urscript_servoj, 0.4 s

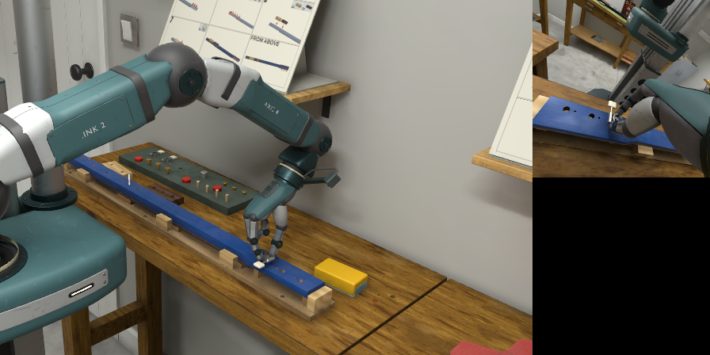R joints -86 64 59 96 -163, 120 509 941, 17 -7 -98, -30 -95 2, 5, tips 15 32 124, 16 60 125, 6 45 62. Torso joints 709. Base. Camera 846 -255 1547, -64 66 -39, 70 71 5
servoj([-1.5012, 1.1245, 1.0314, 1.6731, -2.8433])
rq_move(241)
set_thumb([0.015, 0.032, 0.124])
set_index([0.016, 0.060, 0.125])
set_middle([0.006, 0.045, 0.062])
set_torso([0.709])
set_base([0.000, 0.000, 0.0000])

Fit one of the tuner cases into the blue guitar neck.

servoj([-1.4974, 1.1312, 1.0199, 1.6791, -2.8396])
rq_move(255)
set_thumb([0.017, 0.050, 0.118])
set_index([0.019, 0.042, 0.119])
set_base([0.000, 0.000, 0.0004])
